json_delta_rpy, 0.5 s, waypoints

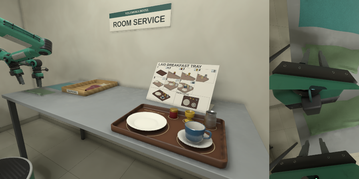R 400 141 85, 18 0 -98, -1 -100 0, 36. L 525 125 36, -3 0 -100, -5 -100 0, 31. Base. Camera -118 -1288 335, 83 49 -25, 51 -86 0

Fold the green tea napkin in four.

{"right": {"position": {"x": -0.2, "y": 0.2, "z": 0.1}}, "left": {"position": {"x": -4.2, "y": -4.3, "z": -24.0}, "rotation": {"roll": 0.0, "pitch": -0.3, "yaw": 0.0}}, "base": {"forward": 0.2, "left": -0.2, "turn_left": 0.0}}
